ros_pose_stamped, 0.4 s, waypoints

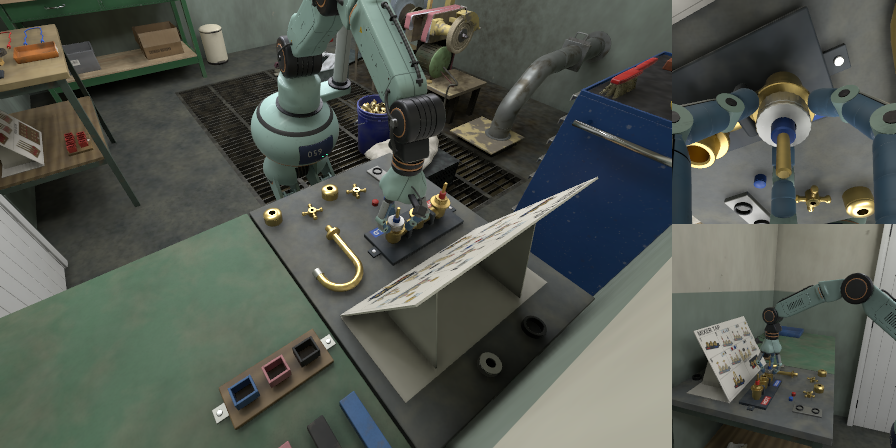R 579 -120 75, 1 -1 -100, -81 -58 0, 40, tips 0 -28 146, 24 13 146, -24 13 146. Base. Camera 920 -522 600, -57 39 -72, 57 82 0
pose: {position: {x: 0.5794, y: -0.1196, z: 0.0749}, orientation: {x: 0.889, y: -0.457, z: 0.005, w: 0.004}}
gripper: {position: 0.0399}
thumb: {thumb_x: 0.0000, thumb_y: -0.0284, thumb_z: 0.1461}
index: {index_x: 0.0244, index_y: 0.0135, index_z: 0.1458}
middle: {middle_x: -0.0241, middle_y: 0.0133, middle_z: 0.1459}
base: {forward: 0.0000, left: 0.0000, turn_left: 0.000}

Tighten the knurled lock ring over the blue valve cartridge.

pose: {position: {x: 0.5794, y: -0.1195, z: 0.0749}, orientation: {x: 0.917, y: -0.399, z: 0.006, w: 0.004}}
gripper: {position: 0.0501}
thumb: {thumb_x: 0.0000, thumb_y: -0.0337, thumb_z: 0.1461}
index: {index_x: 0.0292, index_y: 0.0164, index_z: 0.1469}
middle: {middle_x: -0.0284, middle_y: 0.0162, middle_z: 0.1470}
base: {forward: 0.0000, left: -0.0002, turn_left: 0.000}
